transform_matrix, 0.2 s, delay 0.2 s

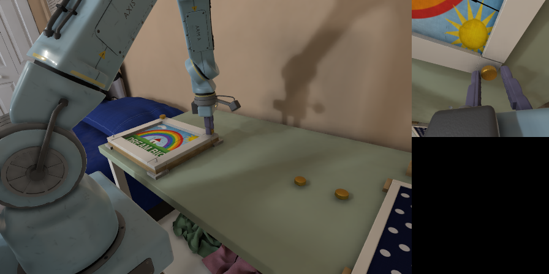R 498 106 55, 0 0 -100, 85 53 0, 31. Base. Camera 46 -381 341, 60 67 -42, 71 -70 -10
matrix: -0.533 0.846 -0.002 0.498 0.846 0.533 -0.004 0.106 -0.002 -0.004 -1.000 0.055; gripper: 0.031
base: 0.000 0.000 0.000

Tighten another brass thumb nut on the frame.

matrix: -0.979 0.203 0.001 0.507 0.203 0.979 -0.005 0.100 -0.002 -0.005 -1.000 0.055
